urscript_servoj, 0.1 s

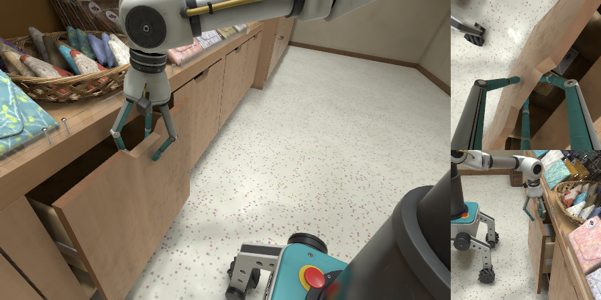R joints 14 13 -41 75 14 -69 32, 495 -134 446, 14 2 -99, 99 9 14, 39, tips 0 -22 200, 24 14 199, -24 14 199. Torso joints 328. Camera 190 184 783, 27 -75 -60, -91 -41 10
servoj([0.2505, 0.2314, -0.7183, 1.3082, 0.2361, -1.1979, 0.5499])
rq_move(199)
set_thumb([0.000, -0.022, 0.200])
set_index([0.024, 0.014, 0.199])
set_middle([-0.024, 0.014, 0.199])
set_torso([0.328])

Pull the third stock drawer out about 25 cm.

servoj([0.2491, 0.2315, -0.7185, 1.3080, 0.2347, -1.1955, 0.5504])
rq_move(211)
set_thumb([0.000, -0.016, 0.200])
set_index([0.020, 0.011, 0.199])
set_middle([-0.020, 0.012, 0.199])
